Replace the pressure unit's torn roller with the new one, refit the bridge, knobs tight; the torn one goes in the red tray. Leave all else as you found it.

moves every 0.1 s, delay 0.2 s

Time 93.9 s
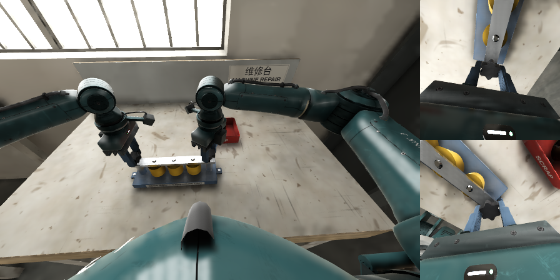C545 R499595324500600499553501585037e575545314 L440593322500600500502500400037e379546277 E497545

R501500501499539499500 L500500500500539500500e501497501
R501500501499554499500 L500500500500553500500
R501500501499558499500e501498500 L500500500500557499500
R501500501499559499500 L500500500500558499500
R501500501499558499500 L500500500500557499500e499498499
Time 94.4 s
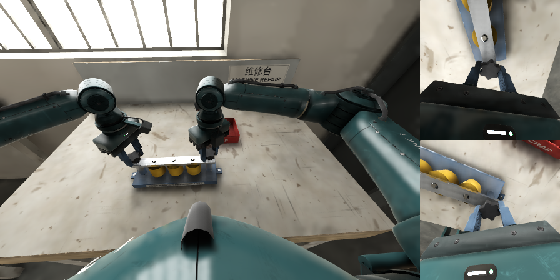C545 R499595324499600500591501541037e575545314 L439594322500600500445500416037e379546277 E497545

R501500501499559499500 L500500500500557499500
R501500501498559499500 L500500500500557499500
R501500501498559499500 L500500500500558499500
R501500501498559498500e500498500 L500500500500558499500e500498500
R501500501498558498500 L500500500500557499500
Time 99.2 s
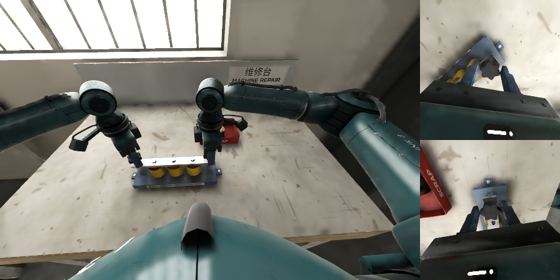C545 R500596324500600499537500407049e575547314 L440595322500600501419500559049e379549277 E497545

R500500500501441500500 L500500500500441500500
R500500500501442500500 L500500500500442501500
R500500500501441501500e501497500 L500500500500441501500
R500500500501442501500 L500500500500442500500
R500500500501442501500 L500500500500442500500e500498500
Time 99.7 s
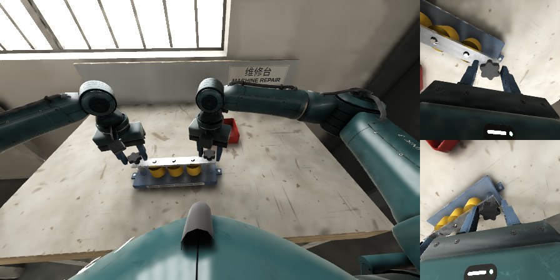C545 R500596324500600500600500493049e575546314 L440595322500600500412500453049e379549277 E497545

R500500500501445501500 L500500500500444500500
R500500500501449500500 L500500500500447500500
R500500500500463500460 L500500500500460500460
R500500500500483500460 L500500500500481500460
R500500500500496500460 L500500500500495500460
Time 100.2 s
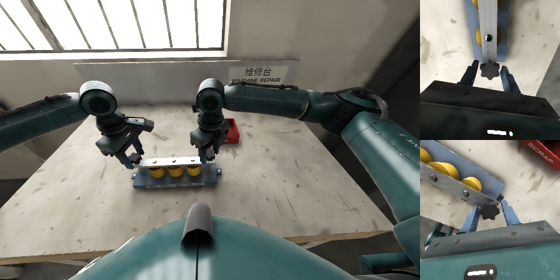C545 R499597324500600500559500581049e574546314 L439595322500600500495500400049e379549277 E497545

L500500500500500500460
R500500500500500500500
hold
R500500500500500500460
R501500501500500500490
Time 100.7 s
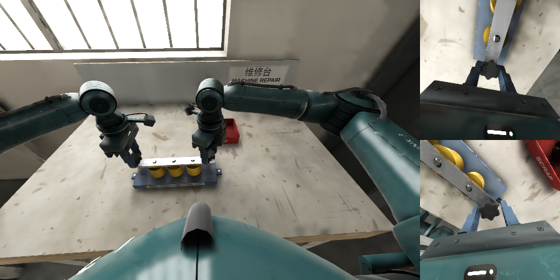C545 R499597324500600499551501586038e574546314 L440595322500600500505500400036e379549277 E497545

R501500501500511500490 L500500500500511500500
R501500501500534500490e501496500 L500500500500534500500
R501500501499552499500 L500500500500551500500e498497499
R501500501499558499500 L500500500500558499500
R501500501499558499500 L500500500500557499500
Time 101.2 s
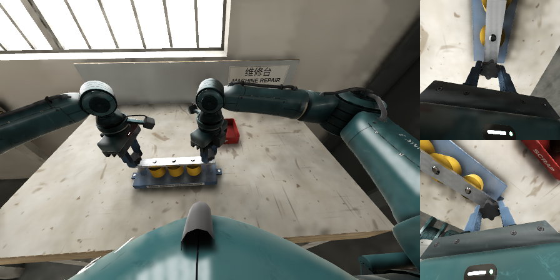C545 R499596324499600500577501564037e575544314 L440594322500600500471500404036e379548277 E497545

R501500501498559499500 L500500500500558499500
R501500501498559499500 L500500500500558499500
R501500501498559499500 L500500500500558499500e499497499
R501500501498559499500 L500500500500558499500
R502500501498559499500 L500500500500558499500
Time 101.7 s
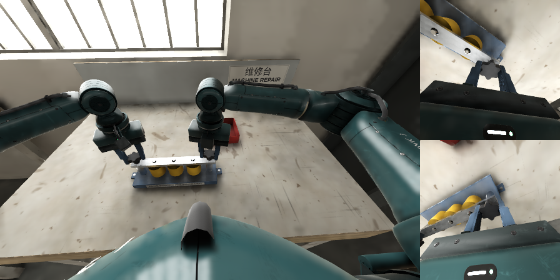C545 R499596324499600500592501462037e575546314 L440594322500600500402500482036e379548277 E497545

R502500501498558499500e500499500 L500500500500558499500
R502500501498558499500 L500500500500558499500
R502500501498558499500 L500500500499557499500
R502500501497559499500 L500500500499557499500e500497500
R502500501497559499500 L500500500499558499500
